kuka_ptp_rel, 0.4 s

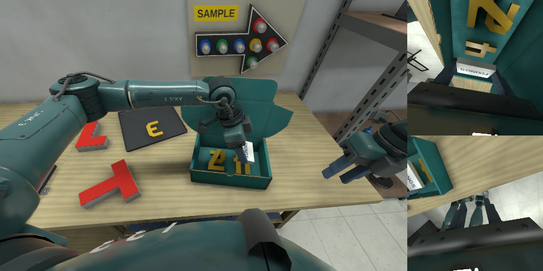R joints 53 59 -47 114 89 -97 41, 402 -239 141, -4 26 -97, 13 -96 -26, 40. L joints 80 26 -88 96 -94 66 -13, 464 -11 100, 5 -39 -92, 99 14 -1, 79. Torso joints 379. Base. Head 15 46. Camera 107 20 508, 67 18 -72, 26 -97 0

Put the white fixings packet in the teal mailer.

R: PTP_REL {A1 -0.06, A2 0.07, A3 0.01, A4 0.01, A5 0.01, A6 0.07, A7 -0.07}
L: PTP_REL {A1 -5.49, A2 -1.56, A3 -3.13, A4 -3.56, A5 -5.02, A6 -5.09, A7 -1.63}
L: GRIP(76.7)
